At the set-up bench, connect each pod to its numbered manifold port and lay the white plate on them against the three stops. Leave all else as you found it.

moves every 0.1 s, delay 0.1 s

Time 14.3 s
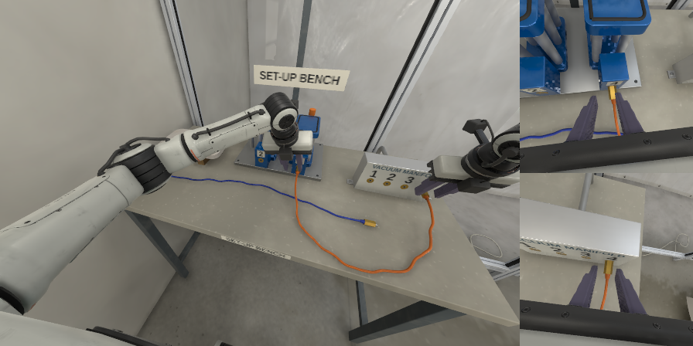C542 R623597335522590538594490468036e627529237 L527597365527589538595482474036e442556314

R478485487503519502500 L442487499500481501500
R477489487503521503500 L440490500499481500500e462495496
R476491488504521503500 L439493501499481500500
R476493489504521502500 L439494502499482501500
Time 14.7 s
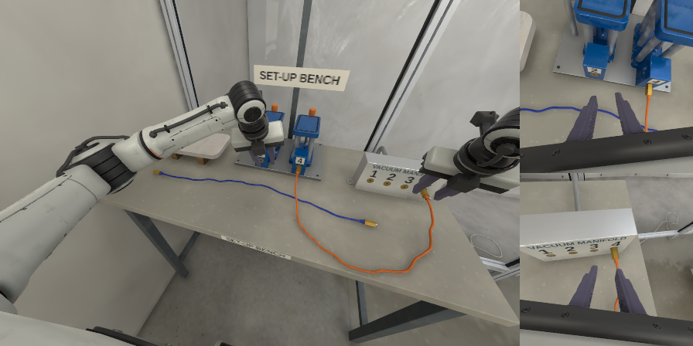C542 R614591329530589535580496441036e627526237 L501591364515589544598482502036e425555313

R476495489503521502500 L439496503499482501500
R476497489503521503500 L439497503499482501500
R476497490504521503500e489492517 L439497503499482501500
R476499490504521503500e488493518 L440498503499482500500
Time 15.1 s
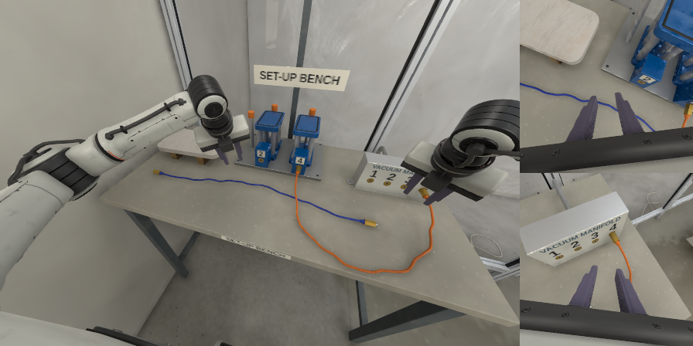C542 R603589324538588530558503418036e623524244 L474589366503589546594483528036e409554308

R476500490504521503500e487493518 L439500504500482500500
R477501491503521503500e485495520 L439500505500482501500
R478502492503521502500e485498520 L440501505499482501500
R478504492504521502500 L440502505499482501500
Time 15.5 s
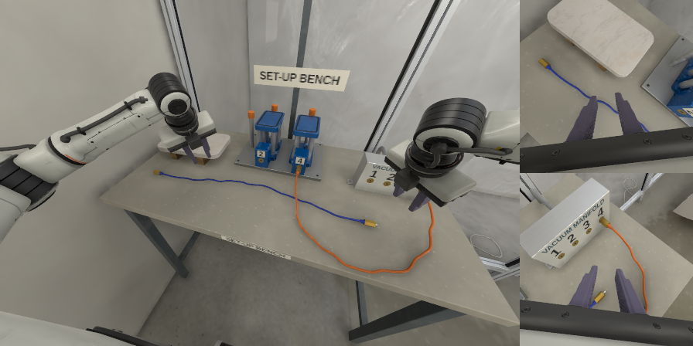C542 R593589320543588522528510405036e618521252 L447589368490589544583483553036e395553300

R479505493504521503500 L440503505500481501500e478493483
R480506493504520503500 L440504505500480500500
R482508494504520502500 L440506506500479500500
R484509496504520502500 L443508506500479501500
